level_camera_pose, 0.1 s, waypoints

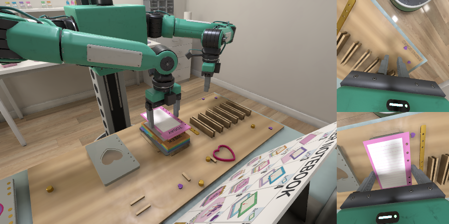R -16 364 513, 0 100 0, 80 0 60, 96. L 173 352 738, 0 100 -1, 32 1 95, 23. Base. Camera 449, 0 55 84, 100 0 0
R496591378500600500580500560096 L543588435500600499532501595023 B500500500

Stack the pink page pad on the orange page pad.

R496591378500600500580500560086 L543598447501600499514501599023 B500500501
